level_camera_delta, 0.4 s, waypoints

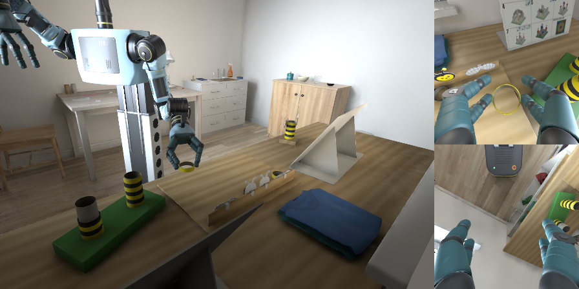R -598 53 713, 0 100 0, 95 0 -32, 112, tips 19 -66 131, 19 66 131, -19 66 131, -19 -66 131. L -87 334 646, 23 62 -75, -96 0 -29, 47, tips 19 31 131, 19 -32 131, -19 -32 131, -19 32 131. Base. Camera 478, 1 39 92, 100 -3 0

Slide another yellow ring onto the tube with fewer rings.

R500500500500500500500 L416471422500500500499i500500500m500502501r500499501
